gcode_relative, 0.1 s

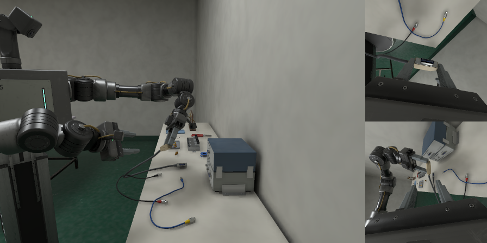R 544 226 276, -14 94 -30, 56 -17 -81, 48. L 535 394 231, 18 -64 -75, 82 -32 47, 57. Camera 1137 -153 493, -68 71 -20, 72 69 1

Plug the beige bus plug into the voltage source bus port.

T1 G91 G1 X2.5 Y5.7 Z-3.8 A-0.5 B1.3 C-0.2 S48.3
T2 G91 G1 X0.9 Y-11.2 Z1.5 A0.5 B-0.9 C-3.6 S46.9
